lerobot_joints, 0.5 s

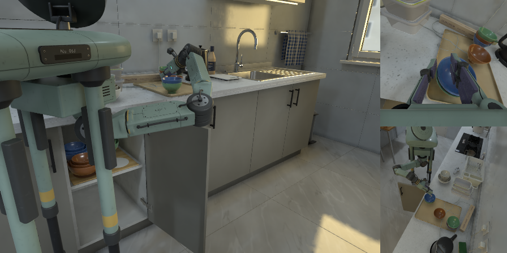R joints 60 94 -62 94 -57 62 -45, 806 59 948, 40 78 -48, 91 -30 28, 30. Torso joints 434. Base. Camera -393 -631 1150, 86 39 -34, 42 -91 2
{"j1.pos": 59.7, "j2.pos": 93.8, "j3.pos": -61.6, "j4.pos": 93.7, "j5.pos": -57.3, "j6.pos": 61.9, "j7.pos": -44.7, "grip.pos": 25, "t1.pos": 433.9, "forward.pos": 0.0, "left.pos": 0.0, "turn_left.pos": 0.0}

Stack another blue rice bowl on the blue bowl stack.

{"j1.pos": 59.4, "j2.pos": 91.6, "j3.pos": -64.3, "j4.pos": 96.5, "j5.pos": -59.9, "j6.pos": 58.7, "j7.pos": -44.3, "grip.pos": 25, "t1.pos": 434.0, "forward.pos": 0.0, "left.pos": 0.0, "turn_left.pos": 0.0}
